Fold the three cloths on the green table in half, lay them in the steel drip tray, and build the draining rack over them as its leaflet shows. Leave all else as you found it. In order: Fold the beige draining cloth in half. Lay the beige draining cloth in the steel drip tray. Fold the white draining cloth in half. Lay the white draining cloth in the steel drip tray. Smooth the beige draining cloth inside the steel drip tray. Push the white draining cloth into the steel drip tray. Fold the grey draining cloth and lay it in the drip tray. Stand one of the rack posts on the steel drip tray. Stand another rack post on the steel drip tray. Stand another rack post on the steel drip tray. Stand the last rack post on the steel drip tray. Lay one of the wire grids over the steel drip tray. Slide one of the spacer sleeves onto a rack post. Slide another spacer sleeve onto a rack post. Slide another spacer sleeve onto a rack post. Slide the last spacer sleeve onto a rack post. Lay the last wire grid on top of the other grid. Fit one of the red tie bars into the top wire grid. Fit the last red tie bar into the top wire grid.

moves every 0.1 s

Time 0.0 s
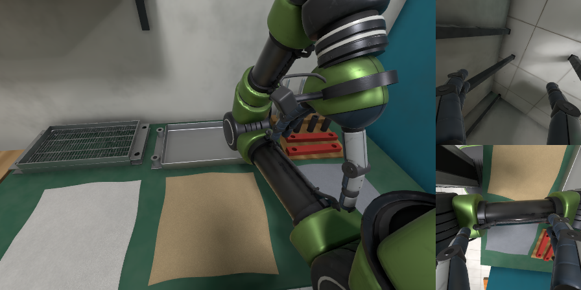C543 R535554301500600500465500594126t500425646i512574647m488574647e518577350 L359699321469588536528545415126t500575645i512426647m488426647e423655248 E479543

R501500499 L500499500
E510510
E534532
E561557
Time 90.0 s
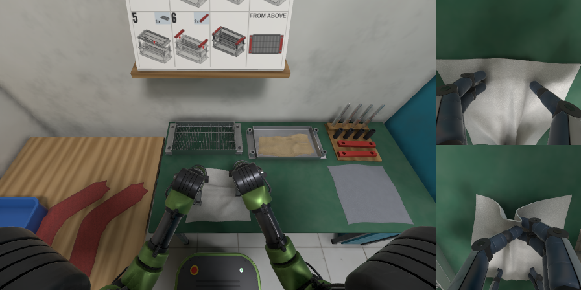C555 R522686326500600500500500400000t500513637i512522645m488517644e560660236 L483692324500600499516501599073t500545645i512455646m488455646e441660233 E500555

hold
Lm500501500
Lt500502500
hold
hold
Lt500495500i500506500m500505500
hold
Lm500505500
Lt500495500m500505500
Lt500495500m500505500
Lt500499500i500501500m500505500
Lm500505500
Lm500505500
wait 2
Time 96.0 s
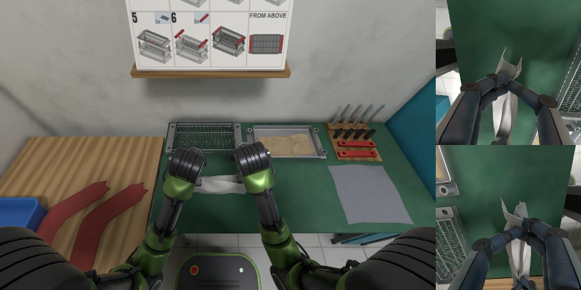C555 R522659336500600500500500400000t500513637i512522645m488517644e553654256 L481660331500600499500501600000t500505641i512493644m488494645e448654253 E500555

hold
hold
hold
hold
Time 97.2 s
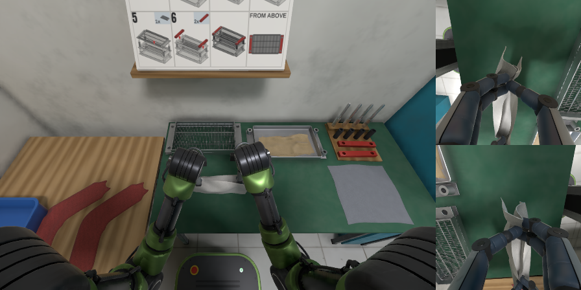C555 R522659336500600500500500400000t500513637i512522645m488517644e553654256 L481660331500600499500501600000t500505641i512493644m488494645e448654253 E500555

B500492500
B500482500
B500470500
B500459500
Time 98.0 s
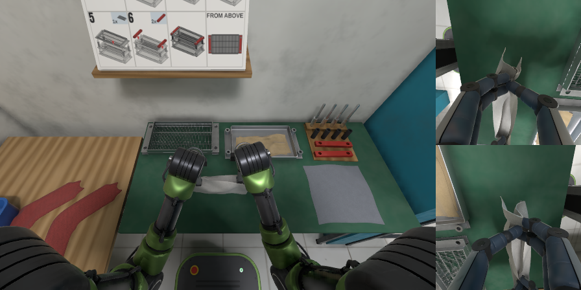C555 R525662333500600500500500400000t500513637i512522645m488517644e556657253 L485663329500600499500501600000t500505641i512493644m488494645e451657250 E500555

B500435500
B500436500
Lm500515493 B500439501
B500445501
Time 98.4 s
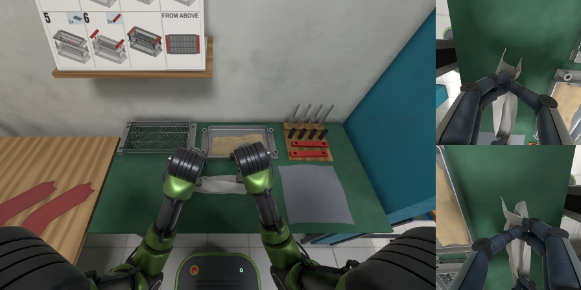C555 R528660326500600500500500400000t500513637i512522645m488517644e558656247 L487661322500600499500501600000t500505641i512493644m488494645e454656243 E500555

B500452500
B500461499
B500471500
B500483500
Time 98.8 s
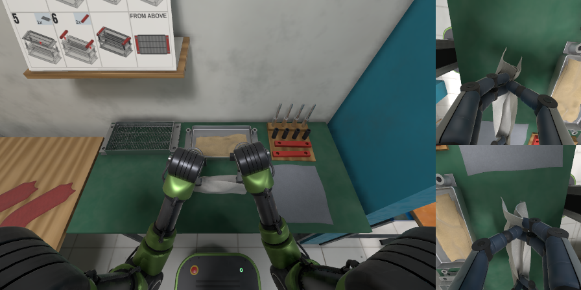C555 R520662332500600500501500400000t500513637i512522645m488517644e550658252 L480664327500600499500501600000t500505642i512493644m488494645e446658248 E500555

B500493500
hold
hold
hold
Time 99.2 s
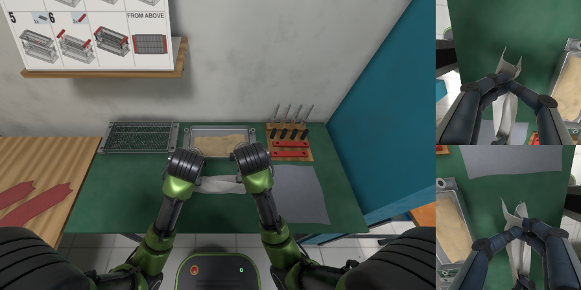C555 R519662332500600500501500400000t500513637i512522645m488517644e550658252 L479664327500600499500501600000t500505642i512493644m488494645e446658248 E500555

hold
hold
hold
hold
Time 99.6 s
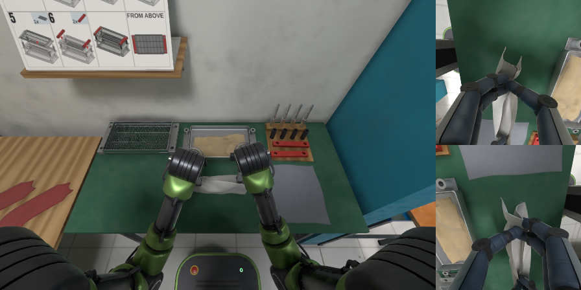C555 R527658331500600500500500400000t500513637i512522645m488517644e557653251 L486659327500600499500501600000t500505642i512493644m488494645e452653248 E500555

hold
R500500503 L500500503
R502501506 L501501506
R503502510 L502501510
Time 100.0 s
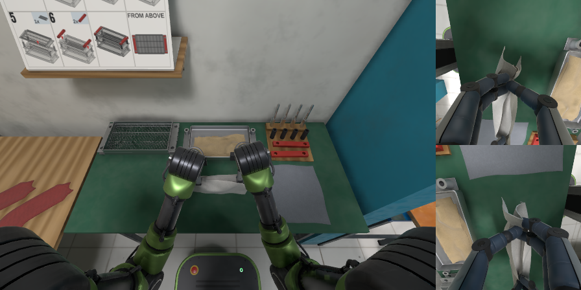C555 R527664336500600500500500400000t500513637i512522645m488517644e557659256 L486665332500600499500501600000t500505642i512493644m488494645e453659253 E500555

R503503511 L502501512
R503503512 L502501513
R503503513 L501502514
R503502514 L501502515
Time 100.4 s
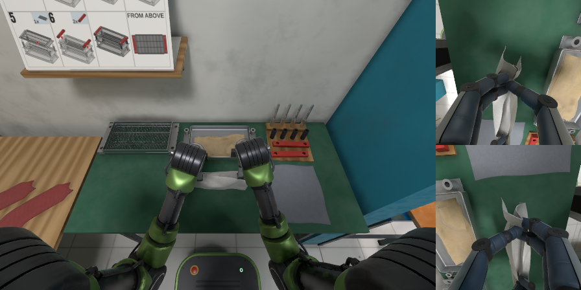C555 R521664337500600500501500400000t500513637i512522645m488517644e549657255 L480664333500600499500501600000t500505642i512493644m488494645e448658253 E500555

R503503516 L501502516501500500500
R502503517 L502502517
R503503517 L502501518
R503502518 L502501519
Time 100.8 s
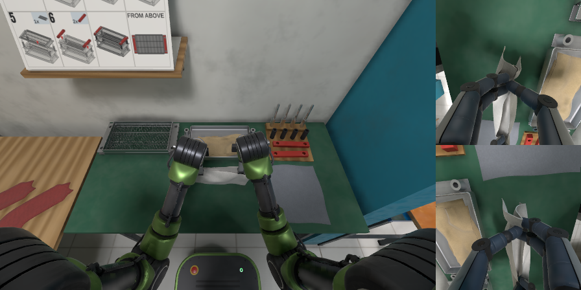C555 R522665343500600500501500400000t500513637i512522645m488517644e548657259 L480665339500600499500501600000t500505642i512493644m488494645e450657257 E500555

R503503519 L501501519
R502503520 L501502520
R502502520501501500500 L501502521
R502502520 L501501522
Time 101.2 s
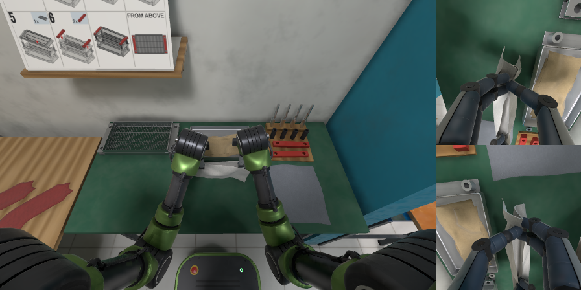C555 R522666349500600500500500400000t500513637i512522645m488517644e547656263 L481666345500600499500501600000t500505642i512493644m488494645e451656262 E500555

R502501521 L501501522
R502502522 L501501522
R501501523 L500501522
R501500523 L500500523
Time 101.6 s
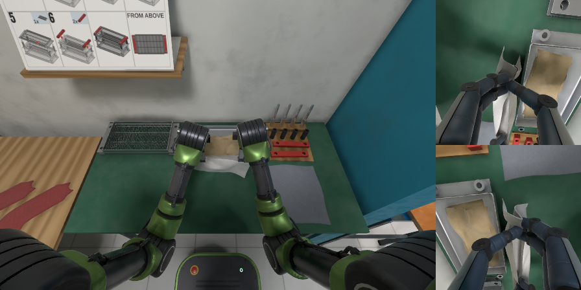C555 R523667357500600500500500400000t500513637i512522645m488517644e546655269 L481667354500600499500501600000t500505642i512493644m488494645e453655267 E500555

R500500524 L500500524
R500500524 L500500524
R500500524 L500500524
R500500524 L500500523
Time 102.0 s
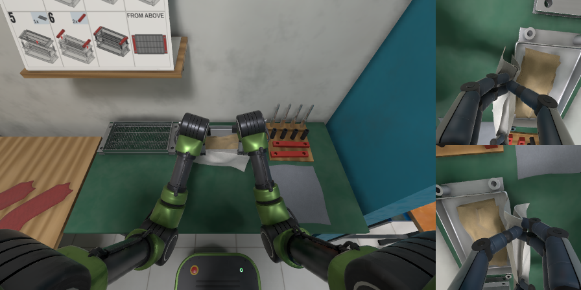C555 R523667366500600500500500400000t500513637i512522645m488517644e545652275 L481667362500600499500501600000t500505642i512493644m488494645e455653274 E500555

R500501523 L500500523
R500502523500500500500 L499502523
R500503522 L499503523
R500504522499500500500 L500505522500500500500
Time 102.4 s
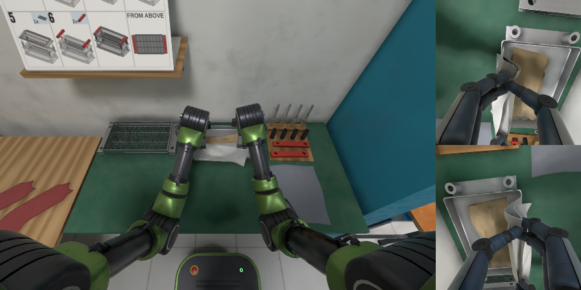C555 R523668373500600500500500400000t500513637i512522645m488517644e544650282 L481668369500600499500501600000t500505642i512493644m488494645e456650280 E500555

R501507521 L500507521499500500500
R501509521499500500500 L500509520
R501511520499500500500 L500511520499500500500
R500512519499500500500 L500512519499500500500
